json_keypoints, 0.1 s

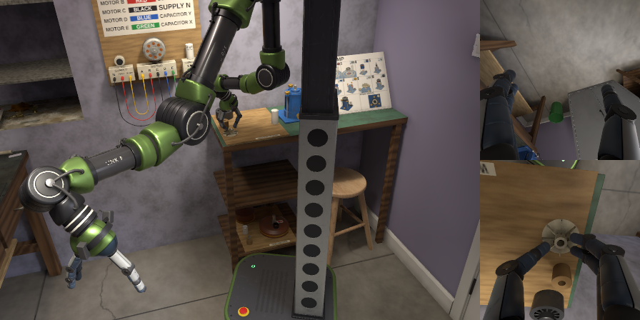R 288 -412 50, 0 0 -100, 82 58 0, 30, tips 0 -24 145, 12 23 147, -12 23 147. L 298 724 208, 0 0 -100, -100 0 0, 126, tips 0 75 145, 12 -74 147, -12 -74 147. Base. Camera -110 1235 806, 19 -85 -49, -98 -19 -5
{"right": {"points": [287.9, -412.4, 170.3, 267.4, -426.6, 50.4, 307.9, -398.0, 50.3], "thumb": [0.0, -23.9, 145.4], "index": [11.5, 23.0, 146.6], "middle": [-11.5, 22.8, 146.7]}, "left": {"points": [297.8, 724.1, 328.5, 224.6, 723.8, 208.6, 370.7, 723.9, 208.3], "thumb": [0.0, 75.2, 145.4], "index": [11.5, -74.1, 146.5], "middle": [-11.5, -74.1, 146.5]}, "base": [0.0, 0.0, 0.000]}

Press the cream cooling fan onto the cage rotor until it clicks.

{"right": {"points": [288.4, -412.3, 157.4, 268.1, -426.7, 37.4, 308.7, -398.0, 37.4], "thumb": [0.0, -24.1, 145.1], "index": [11.5, 23.9, 147.0], "middle": [-11.5, 23.2, 146.7]}, "left": {"points": [297.7, 723.9, 328.5, 224.6, 723.7, 208.6, 370.7, 723.8, 208.5]}, "base": [-0.1, -0.1, 0.000]}
